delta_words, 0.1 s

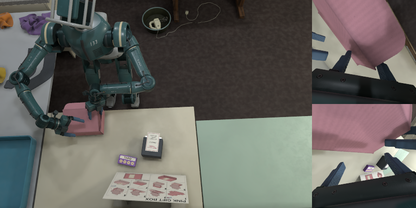R -549 1375 396, 65 76 2, 58 -51 63, 104. L -455 1395 483, -21 88 -43, 72 43 55, 65. Base. Camera 1512, -5 93 37, 100 5 0

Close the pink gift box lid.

R left 1 down 18 away 6 cw 1 L down 1 tipaway 0 close 1 B500500500
